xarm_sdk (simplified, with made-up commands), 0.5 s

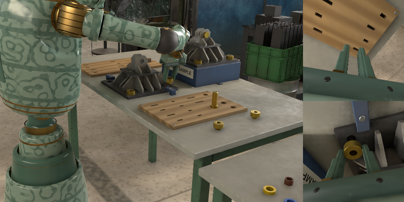R 567 -89 874, -1 27 -96, -100 0 1, 35. L 431 362 984, 0 1 -100, -96 -27 0, 18. Base. Camera -393 -1426 1376, 51 79 -35, 84 -54 2
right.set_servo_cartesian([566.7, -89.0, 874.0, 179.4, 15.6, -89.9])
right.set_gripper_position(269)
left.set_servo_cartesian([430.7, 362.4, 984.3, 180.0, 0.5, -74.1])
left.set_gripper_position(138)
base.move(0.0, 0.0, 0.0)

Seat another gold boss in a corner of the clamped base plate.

right.set_servo_cartesian([566.2, -90.1, 864.6, 179.6, 15.6, -90.0])
right.set_gripper_position(192)
left.set_servo_cartesian([430.4, 362.1, 984.5, 180.0, 0.5, -74.1])
